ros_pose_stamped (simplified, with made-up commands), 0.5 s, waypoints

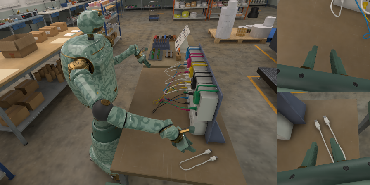R 653 -419 971, 65 15 -75, 25 -97 2, 32. L 365 399 1017, 65 -1 -76, -1 -100 1, 32. Base. Camera 493 -934 1674, -15 80 -58, 99 14 -5
right_pose: {position: {x: 0.6535, y: -0.4193, z: 0.9706}, orientation: {x: -0.926, y: -0.121, z: -0.355, w: 0.036}}
right_gripper: {position: 0.0318}
left_pose: {position: {x: 0.3648, y: 0.3989, z: 1.0168}, orientation: {x: 0.937, y: -0.004, z: 0.348, w: 0.006}}
left_gripper: {position: 0.0319}
base: {forward: 0.0000, left: 0.0000, turn_left: 0.000}

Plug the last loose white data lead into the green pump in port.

right_pose: {position: {x: 0.6542, y: -0.4229, z: 0.9687}, orientation: {x: -0.927, y: -0.121, z: -0.354, w: 0.038}}
left_pose: {position: {x: 0.3651, y: 0.3959, z: 1.0178}, orientation: {x: 0.938, y: -0.005, z: 0.348, w: 0.005}}
base: {forward: 0.0230, left: -0.1034, turn_left: 0.155}
